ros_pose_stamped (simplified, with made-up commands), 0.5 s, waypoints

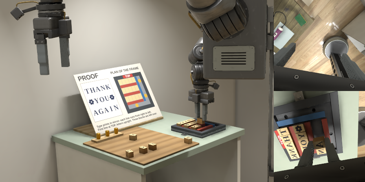R 224 -487 70, 1 0 -100, -85 52 -1, 27. L 460 469 457, 0 0 -100, 0 -100 0, 110. Camera -31 1496 621, 26 -94 -21, -97 -26 -4
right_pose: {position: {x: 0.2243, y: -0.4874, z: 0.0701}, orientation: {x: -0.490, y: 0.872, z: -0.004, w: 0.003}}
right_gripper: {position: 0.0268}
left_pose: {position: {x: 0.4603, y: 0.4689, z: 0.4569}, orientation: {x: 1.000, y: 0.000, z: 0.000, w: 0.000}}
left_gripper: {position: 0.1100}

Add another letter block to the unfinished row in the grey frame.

right_pose: {position: {x: 0.2235, y: -0.4890, z: 0.0676}, orientation: {x: -0.484, y: 0.875, z: -0.004, w: 0.003}}
right_gripper: {position: 0.0000}
left_pose: {position: {x: 0.4613, y: 0.4692, z: 0.4564}, orientation: {x: 1.000, y: 0.000, z: 0.000, w: 0.000}}
